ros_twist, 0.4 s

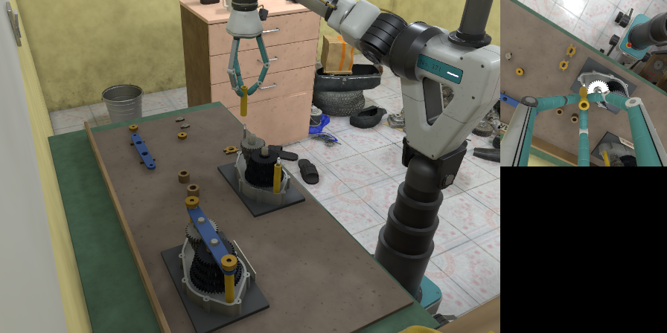R 413 -297 1101, 0 -1 -100, 6 100 -1, 12, tips 0 -12 198, 11 6 199, -11 7 199. Base. Camera 912 560 1563, -42 -70 -57, -86 51 1

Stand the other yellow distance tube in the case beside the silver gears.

twist: {linear: {x: -0.006, y: 0.001, z: -0.063}, angular: {x: 0.00, y: 0.00, z: 0.00}}
gripper: {position: 0.000}
thumb: {thumb_x: 0.000, thumb_y: 0.000, thumb_z: 0.000}
index: {index_x: 0.000, index_y: 0.000, index_z: 0.000}
middle: {middle_x: 0.000, middle_y: 0.000, middle_z: 0.000}
cmd_vel: {linear: {x: 0.000, y: 0.000}, angular: {z: 0.000}}
